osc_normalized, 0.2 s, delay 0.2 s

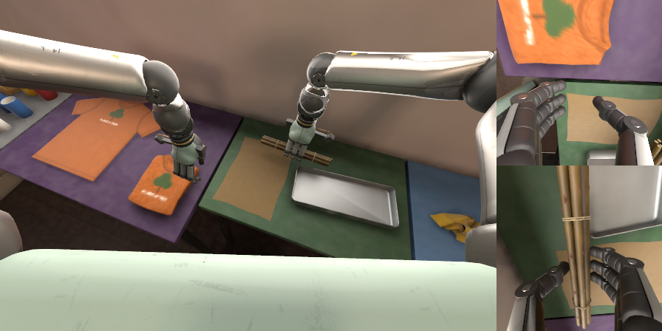R 549 -162 89, 1 0 -100, -93 38 -1, 29, tips 0 -24 144, 23 23 146, 0 23 146, -23 23 146. L 436 180 127, -1 0 -100, 93 -36 -1, 41, tips 0 31 145, 23 -28 147, 0 -28 147, -23 -28 147. Base. Camera 124 2 657, 53 2 -85, 3 -100 0

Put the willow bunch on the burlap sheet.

[-0.132, 0.282, -0.010, 0.009, 0.000, 0.013, 0.78, 0.000, 0.000, 0.000, 0.000, 0.000, 0.000, 0.000, 0.000, 0.000, 0.000, 0.000, 0.000, -0.001, 0.002, 0.000, 0.000, 0.000, 0.000, 0.34, 0.000, 0.000, 0.000, 0.000, 0.000, 0.000, 0.000, 0.000, 0.000, 0.000, 0.000, 0.000, 0.000, 0.000, 0.000]
